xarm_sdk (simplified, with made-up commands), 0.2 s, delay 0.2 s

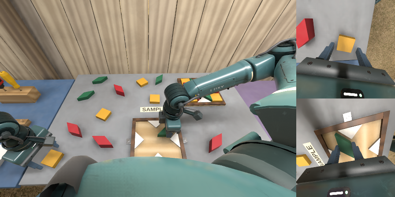R 299 -228 52, -1 0 -100, -90 43 1, 37. L 411 226 47, 0 1 -100, -74 67 0, 69. Base. Head -26 48. Camera 100 -35 543, 60 -30 -74, -44 -90 0
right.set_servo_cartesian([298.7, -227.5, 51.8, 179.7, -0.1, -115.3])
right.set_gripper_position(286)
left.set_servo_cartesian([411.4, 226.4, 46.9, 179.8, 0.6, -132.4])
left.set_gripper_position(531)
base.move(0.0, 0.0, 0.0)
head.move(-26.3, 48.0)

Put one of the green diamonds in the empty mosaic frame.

right.set_servo_cartesian([299.1, -227.2, 48.8, 179.7, -0.1, -115.2])
right.set_gripper_position(209)
base.move(-0.1, 0.1, 0.0)
